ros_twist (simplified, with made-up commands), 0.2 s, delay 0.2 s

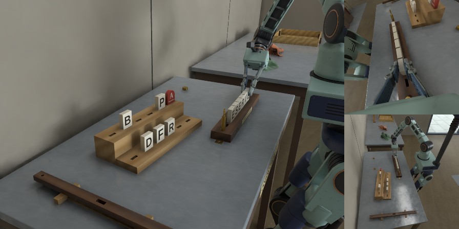R 329 -231 877, -1 73 -68, 100 0 -1, 18. Base. Camera 84 958 1292, 40 -82 -41, -89 -45 1

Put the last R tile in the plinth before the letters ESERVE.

twist: {linear: {x: 0.000, y: 0.000, z: 0.000}, angular: {x: 0.00, y: 0.00, z: 0.00}}
gripper: {position: 0.036}
cmd_vel: {linear: {x: 0.000, y: 0.000}, angular: {z: 0.00}}
